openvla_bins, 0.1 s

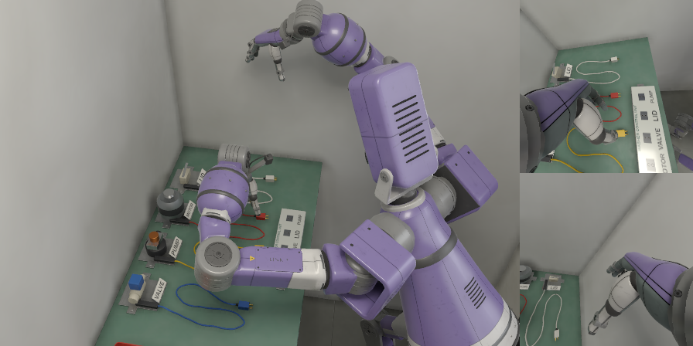R 15 -290 1434, -7 66 75, -75 -53 40, 96, tips 15 -12 123, 21 106 124, 4 106 125, -13 107 122. L -14 95 1456, 30 87 38, 23 32 -92, 29, tips 15 -17 124, 15 -78 126, 6 -44 74, -10 -40 67. Base. Camera 1208, 0 -73 -68

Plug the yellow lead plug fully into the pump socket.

128 128 128 128 128 128 255 128 128 128 128 128 128 128 128 128 128 128 128 125 137 128 137 146 124 75 128 128 128 128 128 128 128 128 128 128 128 128 128 128 128
